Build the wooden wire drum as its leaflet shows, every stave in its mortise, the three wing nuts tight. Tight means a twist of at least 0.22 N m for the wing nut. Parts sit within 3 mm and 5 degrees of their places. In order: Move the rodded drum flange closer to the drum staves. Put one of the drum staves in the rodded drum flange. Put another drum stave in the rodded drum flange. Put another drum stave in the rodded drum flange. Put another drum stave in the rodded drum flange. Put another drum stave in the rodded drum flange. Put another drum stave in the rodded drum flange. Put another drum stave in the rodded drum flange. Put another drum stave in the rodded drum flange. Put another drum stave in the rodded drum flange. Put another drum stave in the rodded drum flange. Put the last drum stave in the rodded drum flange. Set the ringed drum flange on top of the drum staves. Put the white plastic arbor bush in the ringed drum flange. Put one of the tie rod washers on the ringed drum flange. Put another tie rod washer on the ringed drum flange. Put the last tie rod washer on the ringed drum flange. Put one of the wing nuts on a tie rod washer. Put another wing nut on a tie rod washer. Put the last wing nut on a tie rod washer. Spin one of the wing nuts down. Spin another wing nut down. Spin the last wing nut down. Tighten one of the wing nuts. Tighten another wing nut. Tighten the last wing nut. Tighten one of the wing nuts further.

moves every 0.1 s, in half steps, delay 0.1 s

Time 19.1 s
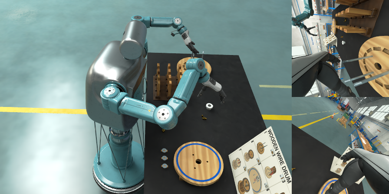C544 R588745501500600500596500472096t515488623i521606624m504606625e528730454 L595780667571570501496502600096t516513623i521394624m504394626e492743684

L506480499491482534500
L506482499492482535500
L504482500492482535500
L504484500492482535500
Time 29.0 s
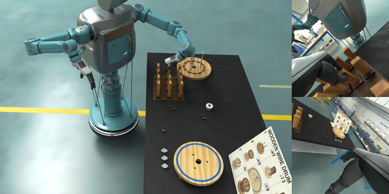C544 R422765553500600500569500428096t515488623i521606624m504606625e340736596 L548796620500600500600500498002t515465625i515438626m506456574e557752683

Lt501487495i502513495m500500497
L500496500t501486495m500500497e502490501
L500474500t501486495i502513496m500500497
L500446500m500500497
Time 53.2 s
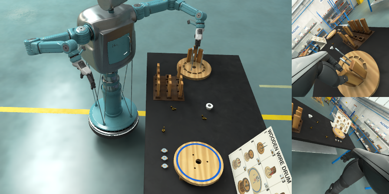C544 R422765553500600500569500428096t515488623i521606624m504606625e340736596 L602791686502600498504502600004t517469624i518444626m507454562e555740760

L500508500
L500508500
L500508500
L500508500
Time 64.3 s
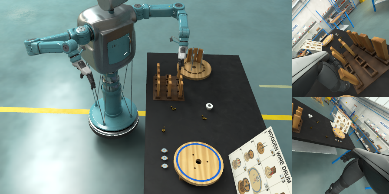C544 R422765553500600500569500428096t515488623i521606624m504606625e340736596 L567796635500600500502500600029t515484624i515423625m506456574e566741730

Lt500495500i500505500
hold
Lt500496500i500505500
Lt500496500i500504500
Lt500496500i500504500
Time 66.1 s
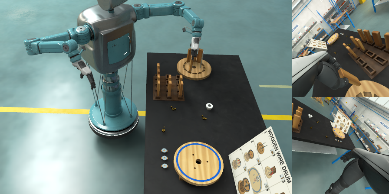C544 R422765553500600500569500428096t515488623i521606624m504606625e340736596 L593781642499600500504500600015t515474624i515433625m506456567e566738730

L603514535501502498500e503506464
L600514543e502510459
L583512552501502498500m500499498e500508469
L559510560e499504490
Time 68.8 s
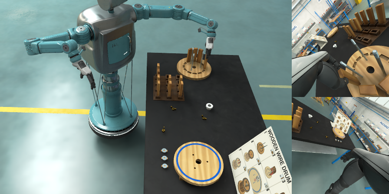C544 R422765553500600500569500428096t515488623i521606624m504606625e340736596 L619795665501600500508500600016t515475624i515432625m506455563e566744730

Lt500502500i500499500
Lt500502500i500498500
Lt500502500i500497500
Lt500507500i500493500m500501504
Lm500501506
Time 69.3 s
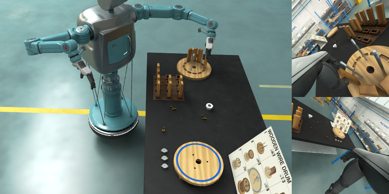C544 R422765553500600500569500428096t515488623i521606624m504606625e340736596 L619795665501600500508500600020t515477624i515429625m506455563e566744730

Lm500500507
Lm500500506
Li501499500m500500505
hold
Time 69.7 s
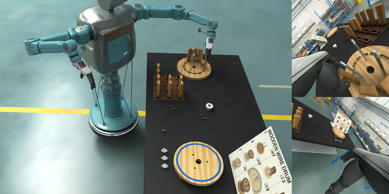C544 R422765553500600500569500428096t515488623i521606624m504606625e340736596 L619795665501600500508500600028t515484624i515424625m506456571e566744730

L500488500m500500502
L500466500
L494442494500498500500
L485424486500492500500
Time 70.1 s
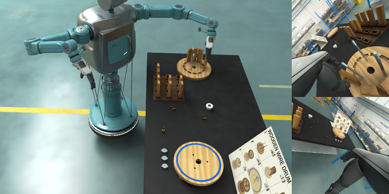C544 R422765553500600500569500428096t515488623i521606624m504606625e340736596 L619791665501600500508500600029t515484624i516423625m506456574e566742730

L467426473500482500500
L446446455500472500500e491472537
L431470441500464500500e493478531
L426488438499462502500e496486518
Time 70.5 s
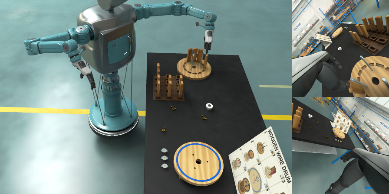C544 R422765553500600500569500428096t515488623i521606624m504606625e340735596 L610778658502600501493499600029t515484624i516423625m506456574e565736736

L426502438499462502500e499490506
L426506438499462502500
L426508438499460502500
L424508437497460501500
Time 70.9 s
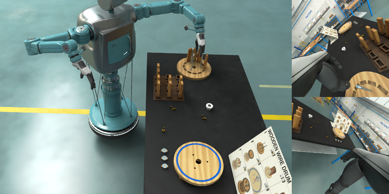C544 R422765553500600500569500428096t515488623i521606624m504606625e340736596 L595778645501600501466499594029t515484624i516423625m506456574e565734735

L426508438497460501500
L427508436499462502500
L427508436499462502500e505482428
L426508438499460502500
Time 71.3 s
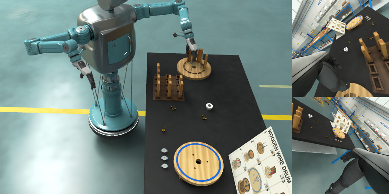C544 R422765553500600500569500428096t515488623i521606624m504606625e340736596 L581779634501600501444500583029t515484624i516423625m506456574e566733727

L426508438500460500500
L426510438500460500500
L427508436500462500500
L426508438499462502500e471492391
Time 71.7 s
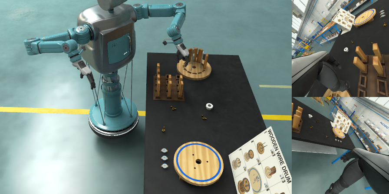C544 R422765553500600500569500428096t515488623i521606624m504606625e340736596 L564781619500600501421500561029t515484624i516423625m506456574e564730702

L426508438500462500500e461492389
L426508438500460500500e451494390
L426508438498462499500
L427510439498462499500
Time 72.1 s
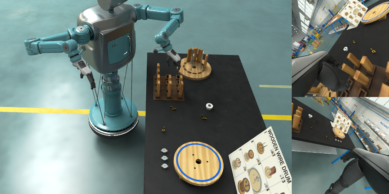C544 R422765553500600500569500428096t515488623i521606624m504606625e340736596 L548783606500600500407500537029t515484624i516423625m506456574e554729679

L427512439500462500500
L426516438500462500500
L435526446500468500500
L453538462498476499500
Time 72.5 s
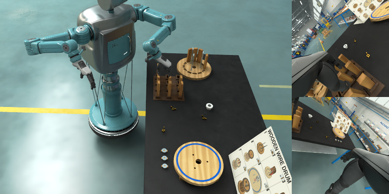C544 R422765553500600500569500428096t515488623i521606624m504606625e340736596 L533786593500600500401500511029t515484624i516423625m506456574e538734660

L475546480498486499500e463524472
L491546492e484526488
L499536497e498526499
hold
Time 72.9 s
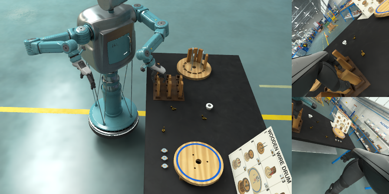C544 R422765553500600500569500428096t515488623i521606624m504606625e340736596 L529795589500600500400500502029t515484624i516423625m506456574e532739656

hold
hold
L500500500
Lt500497500i500503500
Lt500495500i500505500
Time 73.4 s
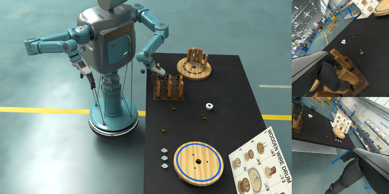C544 R422765553500600500569500428096t515488623i521606624m504606625e340736596 L529796589500600500400500502029t515484624i516423625m506456574e533740656

Lt500495500
Lt500495500i500505500
Lt500496500i500505500
Lt500496500i500505500
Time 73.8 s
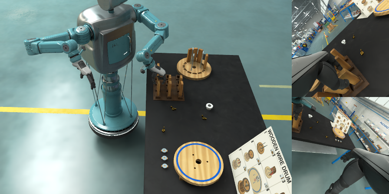C544 R422765553500600500569500428096t515488623i521606624m504606625e340736596 L529796589500600500400500502019t516477624i516430625m506456574e533740656

Lt500496500i500505500
Lt499496500i499505500
Lt500496500i500505500
Lt500495500i500505500
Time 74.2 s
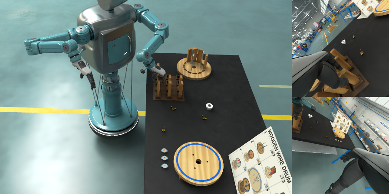C544 R422765553500600500569500428096t515488623i521606624m504606625e340736596 L529796589500600500400500502012t515473625i515436626m506456574e533740656

Lt500495500i501506500
Lt500495500i501506500
Lt500495500i501506500
Lt500499499i500502499
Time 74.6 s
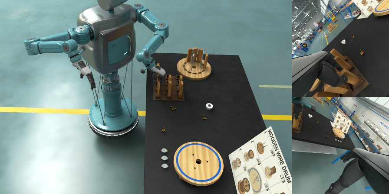C544 R422765553500600500569500428096t515488623i521606624m504606625e340736596 L529796589500600500400500502004t515468625i516441626m506456574e533740656

Lt500494498i500507497m500500499
Lt501488496i502512495m500500497
L500496500t501485495i502514495
L500476500m500500497
L500452500m500500497
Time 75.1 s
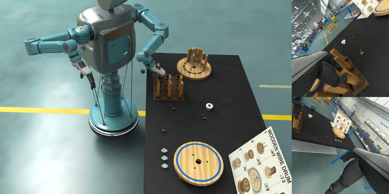C544 R422765553500600500569500428096t515488623i521606624m504606625e340736596 L529796589500600500400500502003t515467624i516443625m506456571e533739656

L500426500m500500497
L500406500m500500497
L500392500
L502390504m500500497e490424508
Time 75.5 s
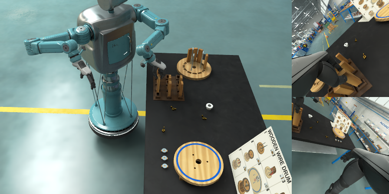C544 R422765553500600500569500428096t515488623i521606624m504606625e340736596 L529779589500600500400500502002t515467624i516442625m506456568e532730657

L515394514500498500500e498420518
L533404530500494500500m500500497e511422532
L555436553502492501500e532432551
L571464568502490501500e544438565
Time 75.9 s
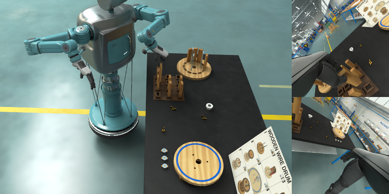C544 R422765553500600500569500428096t515488623i521606624m504606625e340735596 L532760592500600500400500500003t515467624i516442625m507456565e533717660

L579484577500488500500m500499498e553452575
L581490578500486500500e553468578
L581492578500488500500e547474576
L581492578502488501500e541478577
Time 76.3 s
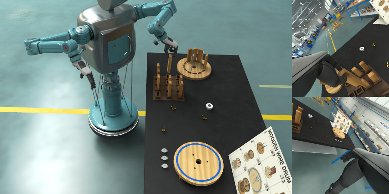C544 R422765553500600500569500428096t515488623i521606624m504606625e340736596 L549755609500600500400500491003t515467624i516442625m507455563e546706679

L581494578502488501500e540488576
L581494578500488500500
L581494578500488500500
L581492578502486501500
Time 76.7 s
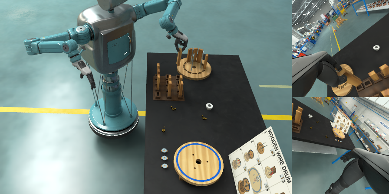C544 R422765553500600500569500428096t515488623i521606624m504606625e340736596 L564754623500600499401500484003t515467624i516442625m507455562e552705692

L581492578501486498500
L581492578501488498500e520506571
L581494578500488500500e515506568
L581494578500488500500
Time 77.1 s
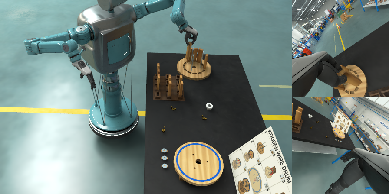C544 R422765553500600500569500428096t515488623i521606624m504606625e340736596 L583752642500600500404500474003t515467624i516442625m507455562e559707710

L581494578501488498500
L581492578501488498500
L581492578500488500500e506512548
L581494578500488500500e503508542
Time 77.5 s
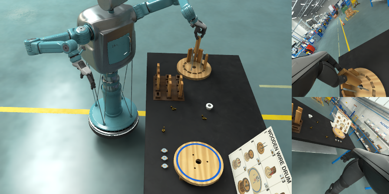C544 R422765553500600500569500428096t515488623i521606624m504606625e340736596 L600751658500600500406500465003t515467624i516442625m507455562e561710722

L578508576501488498500
L572526570501488498500
L552560549500492500500
L530590528500496500500
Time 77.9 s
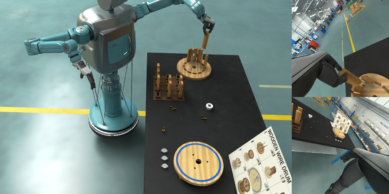C544 R422765553500600500569500428096t515488623i521606624m504606625e340736596 L614752672500600500409500458003t515467624i516442625m507455562e561713728

L512608512501498498500
L503612502
L500606500
L500596500
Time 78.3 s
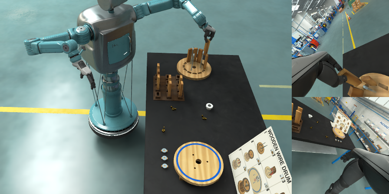C544 R422765553500600500569500428096t515488623i521606624m504606625e340736596 L619776676500600500410500456003t515467624i516442625m507455562e564725731

L500574500
L500550500e504512498
L498524499
hold
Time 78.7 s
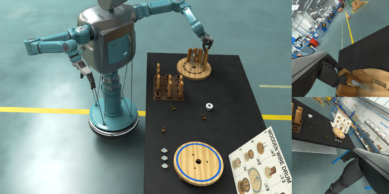C544 R422765553500600500569500428096t515488623i521606624m504606625e340736596 L619790676500600500410500456003t515467624i516442625m507455562e565728730

L500500500
hold
hold
L494500499500496496500
L489504498501494491500
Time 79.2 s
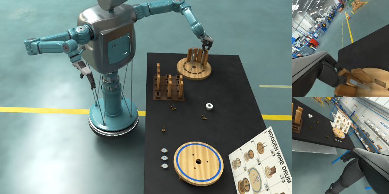C544 R422765553500600500569500428096t515488623i521606624m504606625e340736596 L618790676500600500410501456003t515467624i516442625m507455562e565728730

L492508497
L498508499501498498500
L500508500
L500508500
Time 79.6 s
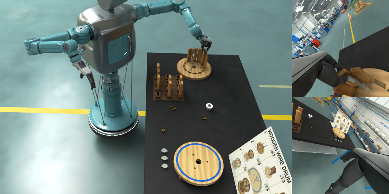C544 R422765553500600500569500428096t515488623i521606624m504606625e340736596 L617792675504600501411504454003t515467624i516442625m507455562e565729730

L498508499
L498508499
L500512500
L500514500
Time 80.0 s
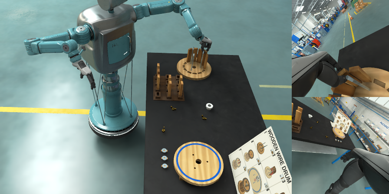C544 R422765553500600500569500428096t515488623i521606624m504606625e340736596 L617793675504600501411504454003t515467624i516442625m507455562e565729729

L500510500
L500504500
hold
hold
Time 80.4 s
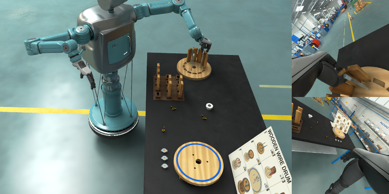C544 R422765553500600500569500428096t515488623i521606624m504606625e340736596 L617795675504600501411504454003t515467624i516442625m507455562e566730729

Lt501494499i501507498
Lt500501500i500501500
Li500499500
Lt500501500i500498500
Lt500501500i500498500
Lt500502500i499497500
Lt500507500i499492500m500501504
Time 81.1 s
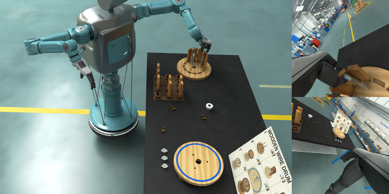C544 R422765553500600500569500428096t515488623i521606624m504606625e340736596 L617795675504600501411504454007t515469624i516440626m507455562e566730729

Lt500506500
Lt500503500m500501508
Li500498500m500500505
Lm500499504
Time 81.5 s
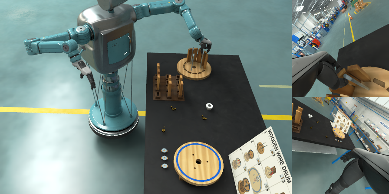C544 R422765553500600500569500428096t515488623i521606624m504606625e340736596 L617795675504600501411504454016t515475624i515432626m507456569e566730729

Lm500500502
L500486500m499500502
L500464500t500501500m499500502
L496440495m500500502
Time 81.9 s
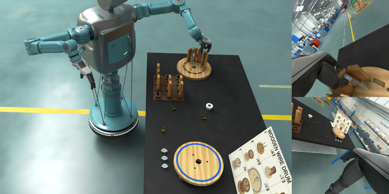C544 R422765553500600500569500428096t515488623i521606624m504606625e340736596 L617793675504600501411504454016t515475624i515431626m506456572e565729730

L491420488500502500500e493464500
L478424467500508500500m500500502
L457448440501512503500
L441478417501516503500
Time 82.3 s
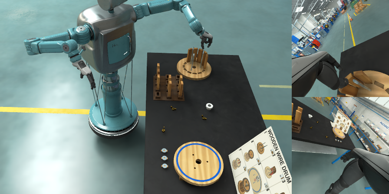C544 R422765553500600500569500428096t515488623i521606624m504606625e340736596 L614779671504600500410504457016t515475624i515431626m506456574e564723727

L436500409502518501500
L435510408502518501500e499492433
L435514408499518502500e495490431
L435514408499520502500e492492429
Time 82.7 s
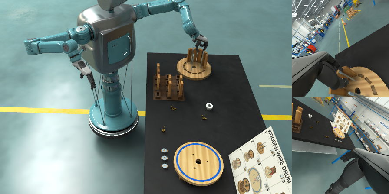C544 R422765553500600500569500428096t515488623i521606624m504606625e340736596 L601778652503600501405503469016t515475624i515431626m506456574e564721714

L435514408499520502500e490498425
L435514408501518503500e487504426
L436512409499518502500e482504426
L435512408499518502500e479504424
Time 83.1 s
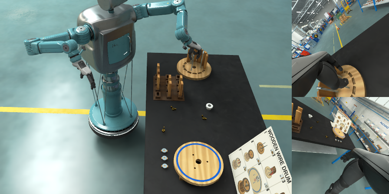C544 R422765553500600500569500428096t515488623i521606624m504606625e340736596 L587781633502600501402502482016t515475624i515431626m506456574e561721698

L436512406499518502500e472504424
L435514408499518502500e467508423
L435518411499518502500e466514430
L447526425499516502500e468518438
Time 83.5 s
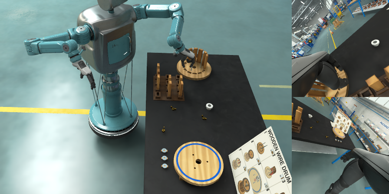C544 R422765553500600500569500428096t515488623i521606624m504606625e340736596 L573784613501600500400501495017t515475624i515431626m506456574e555723682

L463542449499512502500
L482550472
L495550490500502500500
L499536497
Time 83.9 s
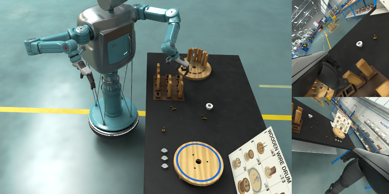C544 R422765553500600500569500428096t515488623i521606624m504606625e340736596 L566792604500600500400500502017t515476624i515431626m506456574e551727675

L500518500
hold
hold
Lt500498500i500504499
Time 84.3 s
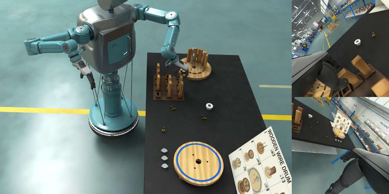C544 R422765553500600500569500428096t515488623i521606624m504606625e340736596 L566796604500600500400500502017t515476624i515431626m506456574e551730674

Lt500496500i500507499
Lt500496500i500506500
Lt500496500i500504500
Lt500496500i500504500
Lt500496500i500505500
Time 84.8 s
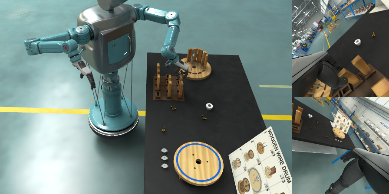C544 R422765553500600500569500428096t515488623i521606624m504606625e340736596 L566796604500600500400500502009t515471624i515438625m506456575e551730675

Lt500496500
Lt500496500i500503500
Lt501496499i501505498m500500499
Lt501491497i502510496m500500497
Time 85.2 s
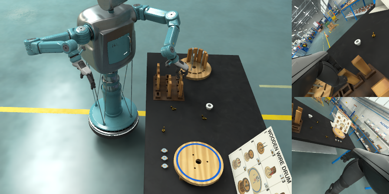C544 R422765553500600500569500428096t515488623i521606624m504606625e340736596 L566796604500600500400500502004t515468625i516441626m506456575e551730675

L500498500t501487495i502514494
L500480500i502513495m500500497
L502460504500502500500t501486496m500500497
L520450522500508500500m500500497
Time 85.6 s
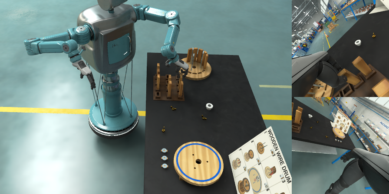C544 R422765553500600500569500428096t515488623i521606624m504606625e340736596 L567794604500600500400500502003t515468624i516443625m506456571e551729675

L540456541500514500500t502486496m500500497e530466561
L559468560500518500500e539474581
L569484571500522500500m500500497e542486592
L572494573499522502500e539498600
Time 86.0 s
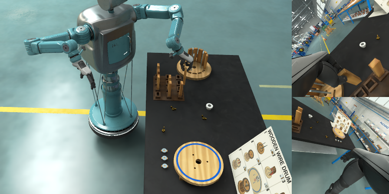C544 R422765553500600500569500428096t515488623i521606624m504606625e340736596 L576786613500600500401500512003t515467624i516443625m506456568e557723686

L574498574500524500500m500500497e533502598
L574498574500524500500e524506597
L573500576500524500500m500500497e518510593
L571500575500524500500
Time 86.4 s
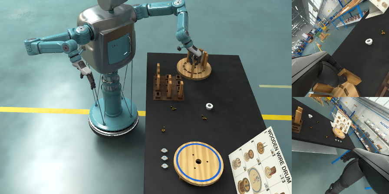C544 R422765553500600500569500428096t515488623i521606624m504606625e340736596 L591785629500600500404500529003t515467624i516443625m506455565e564723706

L571500575500524500500
L574502574500522500500
L572504573500522500500
L568508568500522500500e498512557
